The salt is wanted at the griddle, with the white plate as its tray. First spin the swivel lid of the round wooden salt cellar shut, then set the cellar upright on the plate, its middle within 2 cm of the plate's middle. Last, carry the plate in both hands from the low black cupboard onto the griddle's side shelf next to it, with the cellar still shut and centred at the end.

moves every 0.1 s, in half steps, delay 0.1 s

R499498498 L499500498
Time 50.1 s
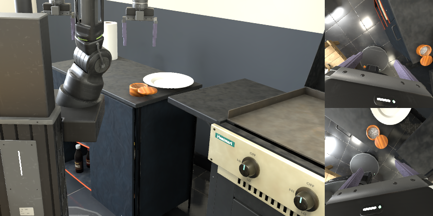C522 R482587630500600500600500504110e446511554 L391588652500600500600500504110e343510584

R508510507502500499500
R523528521503500496500
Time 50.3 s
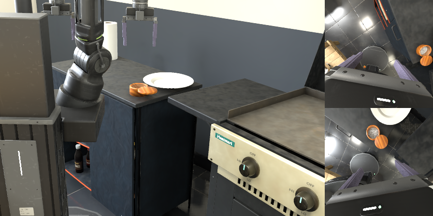C522 R482587630500600500600500504110e446511554 L391588652500600500600500504110e343510584

R539544533503500494500
R549556544505500493500
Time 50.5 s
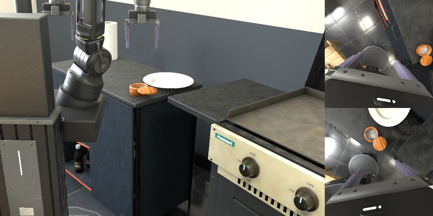C522 R485591633502600501600498504110e448511556 L391588652500600500600500504110e343510584

R556564547507500492500
R558566550509498491500
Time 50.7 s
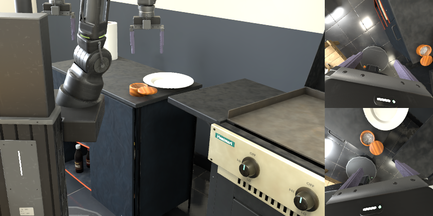C522 R490596637503600502600496504110e452510561 L391588652500600500600500504110e343510584

R559564552509498491500
R560564551509500491500
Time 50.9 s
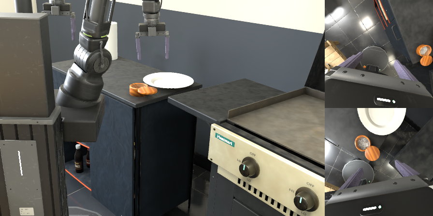C522 R496604643506600505600493505110e458510566 L392588652500600500600500504110e343510584

R558564550509500491500
R558564550509500491500
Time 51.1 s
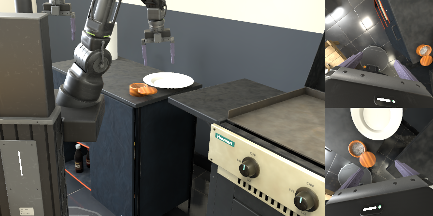C522 R505613650510599508599490505110e464512572 L392588652500600500600500504110e343510583

R557562549509500491500
R555560545509500491500
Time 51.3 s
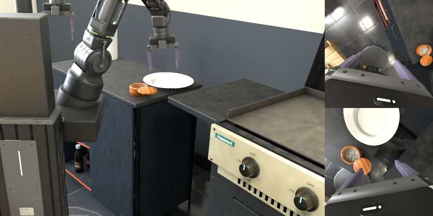C522 R511621656513599510599487505110e471514578 L392588652500600500600500504110e343510583

R547550540507500492500
R535538531505500493500
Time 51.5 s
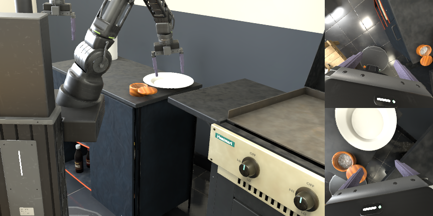C522 R517627661516598513599484504110e477517583 L392588652500600500600500504110e343510583

R520522519
R507506508
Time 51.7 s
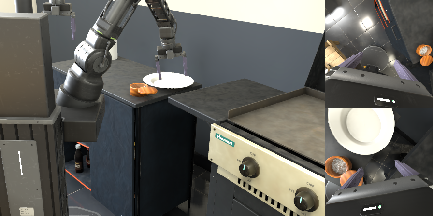C522 R520632664517598514598482504110e480520587 L392588652500600500600500504110e343510584

hold
hold
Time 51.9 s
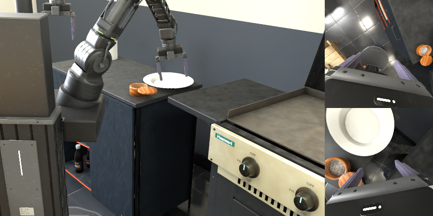C522 R521632665518597514598482504110e481521588 L392588652500600500600500504110e343510583

R499496498502500499500
hold
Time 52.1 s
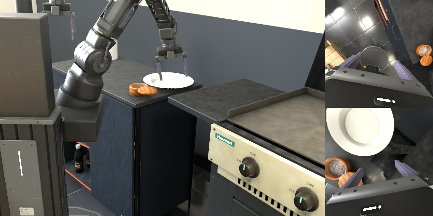C522 R521632665518597514598481504110e481521588 L392588652500600500600500504110e343510584

hold
R498498496
hold
R497496495
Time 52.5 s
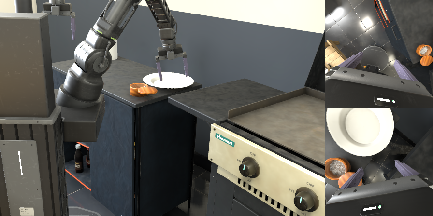C522 R521632665518597515598481504110e481521588 L392588652500600500600500504110e343510584

hold
hold
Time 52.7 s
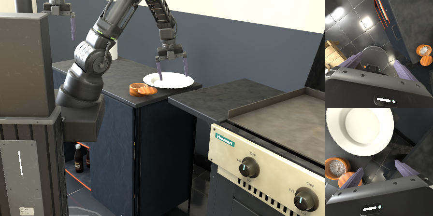C522 R521632664518597515598481504110e481521588 L392588652500600500600500504110e343510584

hold
R496518497
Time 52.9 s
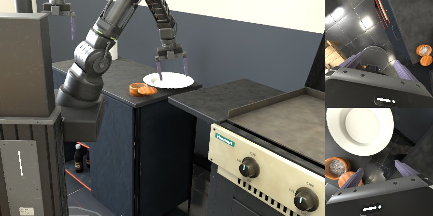C522 R521632664518597515598481504110e481521587 L392588652500600500600500504110e343510584

R494540494
R491552491
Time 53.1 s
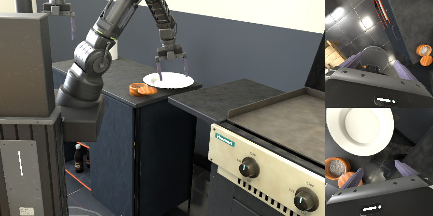C522 R521633664518597515598481504110e482521588 L392588652500600500600500504110e343510584

R487550489
R481532483
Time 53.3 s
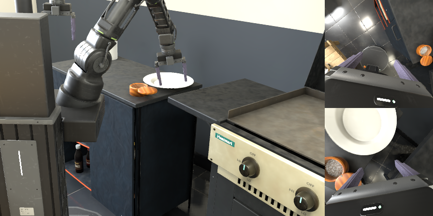C522 R520639663518597515598481504110e483523590 L392588652500600500600500504110e343510584

R480510477
R483498473
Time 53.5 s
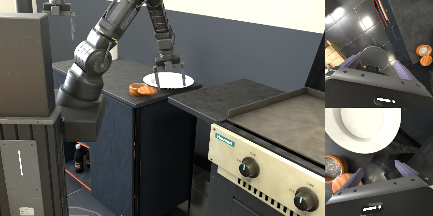C522 R518644662518597514598481504110e484523591 L392588652500600500600500504110e343510584

R485498469500502500500
R482498464500504500500
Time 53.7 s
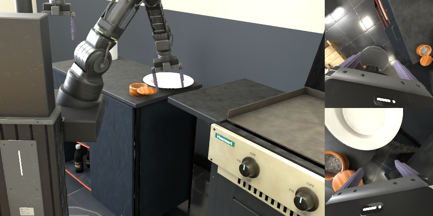C522 R516644659518597515598481504110e482522589 L392588652500600500600500504110e343510584

R478498460
R471498456500504500500
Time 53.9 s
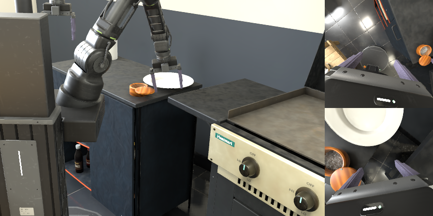C522 R515644655519597515598481502110e481520587 L392588652500600500600500504110e343510584

R468498454
R460498460500504500500
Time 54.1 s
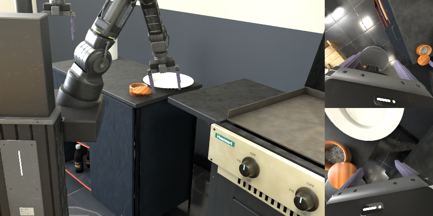C522 R512644651519597514598481501110e478518584 L392588652500600500600500504110e343510584

R452498467500504500500
R447498479498504501500
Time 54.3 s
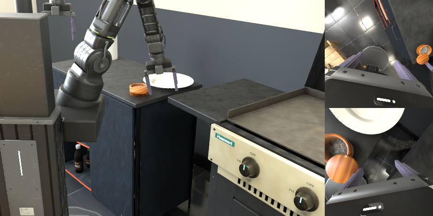C522 R508644646519597514598481500110e475517581 L392588652500600500600500504110e343510584

R446498489498504501500
R444498499500504500500
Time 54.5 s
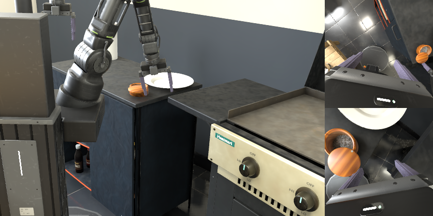C522 R502644644519597514598481498110e473515579 L392588652500600500600500504110e343510584

R443498509500504500500
R446498518
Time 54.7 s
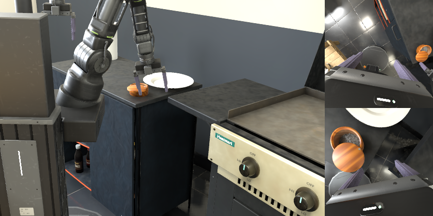C522 R496644643520597513598481497110e472515579 L392588652500600500600500504110e343510584

R450500525500502500500
R456500531500502500500
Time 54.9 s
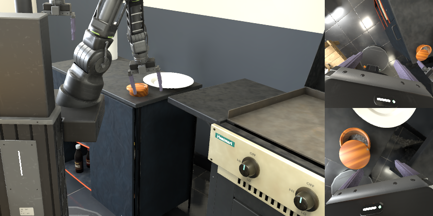C522 R490644645520597513598481495110e472515580 L392588652500600500600500504110e343510584

R462498539500504500500
R471498546
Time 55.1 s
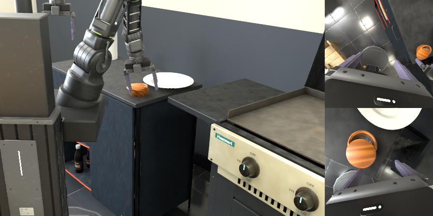C522 R485644649520597513598480494110e473516583 L392588652500600500600500504110e343510584

R479500548501502502500
R489500547501502502500
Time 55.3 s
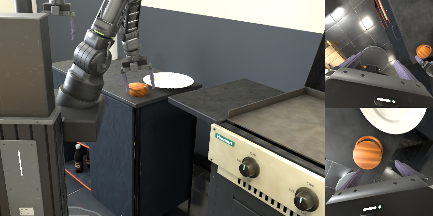C522 R482644654520597512598480493110e475517587 L392588652500600500600500504110e343510584

R498498542500502500500e522520531
R503498535
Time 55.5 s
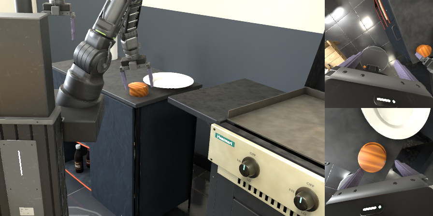C522 R481644660520597512598481492110e477519591 L392588652500600500600500504110e343510584

R505498525502502499500
R501498513
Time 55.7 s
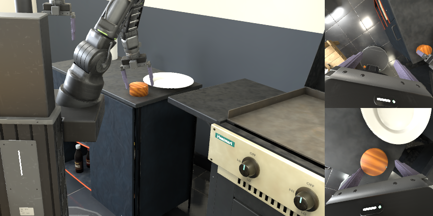C522 R481644664520597512598481492110e479521594 L392588652500600500600500504110e343510584

hold
R499498498500500500500
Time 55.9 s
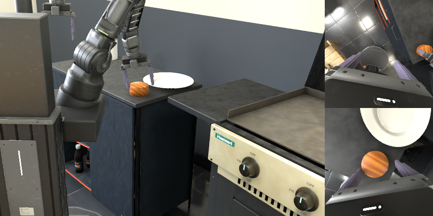C522 R481644666520597512598481491110e480522595 L392588652500600500600500504110e343510584

hold
hold
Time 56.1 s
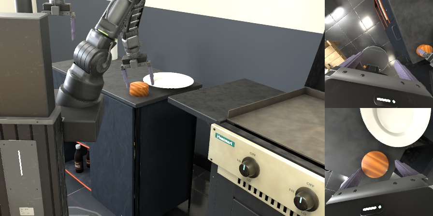C522 R481644666520597512598481491110e480522595 L392588652500600500600500504110e343510584

R496500502501500506500
R495502507502500512500
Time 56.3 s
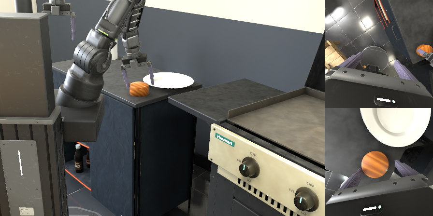C522 R481644666520597512598481491110e480522595 L392588652500600500600500504110e343510584

R493504508502500515500
R493506508502500515500
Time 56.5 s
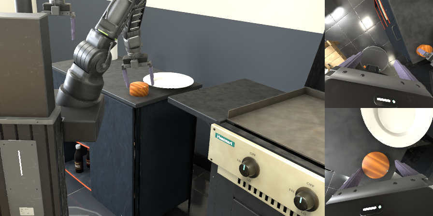C522 R481644667516598513599485491110e480523595 L392588652500600500600500504110e343510584

R493512508502500515500
R494520506502500512500
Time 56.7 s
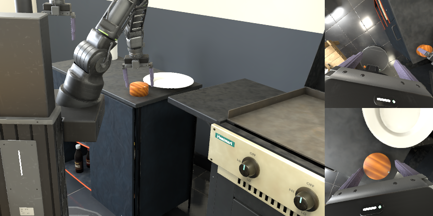C522 R480645668511599512599490491110e482523595 L392588652500600500600500504110e343510584

R495526503503500510500
R497528499501500506500
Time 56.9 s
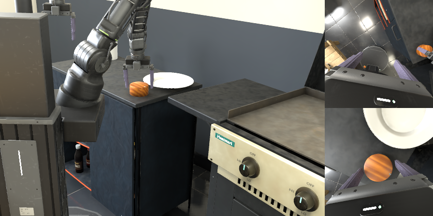C522 R480647669506599513599496491110e483525596 L392588652500600500600500504110e343510584

R499518498500500504500
hold
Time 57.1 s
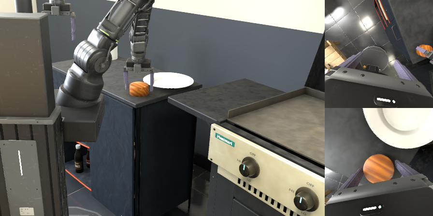C522 R479651669502599514600499491110e485527598 L392588652500600500600500504110e343510584

hold
R496498497502500499460
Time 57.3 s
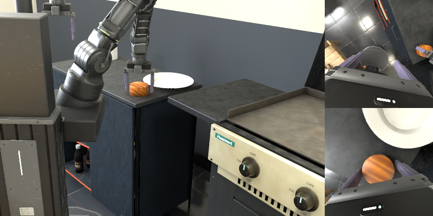C522 R480652669501599514600501491110e486527598 L392588652500600500600500504110e343510584

R496498497500500500460
R499496498500500500460
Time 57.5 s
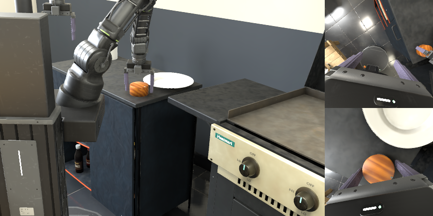C522 R479652669501599514600500491110e486527598 L392588652500600500600500504110e343510584

hold
hold
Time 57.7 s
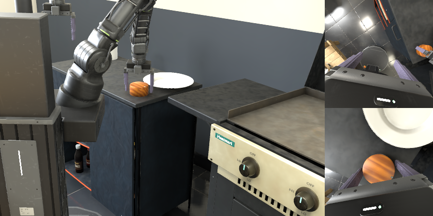C522 R479652669501599514600500491110e486527598 L392588652500600500600500504110e343510584

R499498498500500500460
R499498498500500500460
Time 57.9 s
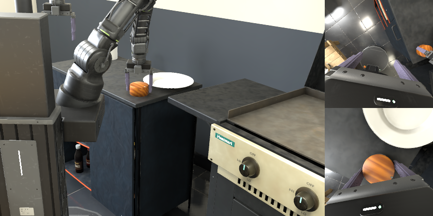C522 R479652669501599514600500491094e485527598 L392588652500600500600500504110e343510584

R499498498499500498490
R500496500500500500490
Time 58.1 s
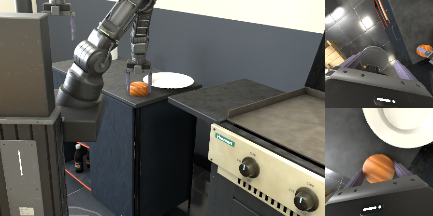C522 R479652669501599514600501491091e486527598 L392588652500600500600500504110e343510584

R505478504500502500490
R510454510500506500500
